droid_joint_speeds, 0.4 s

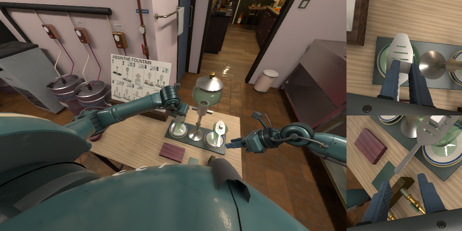R joints 79 57 -103 111 -82 41 -7, 416 -127 183, 7 58 -81, 80 -52 -30, 40. L joints 43 35 -55 112 -146 88 52, 497 141 194, 47 -5 -88, -10 -100 1, 15. Torso joints 497. Base. Head 20 49. Camera 103 27 642, 62 23 -75, 35 -94 0

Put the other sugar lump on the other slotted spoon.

[-0.39, 0.35, 0.06, 0.14, 0.26, -0.18, -1.25, 0.64, -0.02, -0.10, -0.02, -0.18, -0.13, 0.01, 0.16, 0.88, 0.000, 0.000, 0.000, 0.000, 0.00, 0.00]
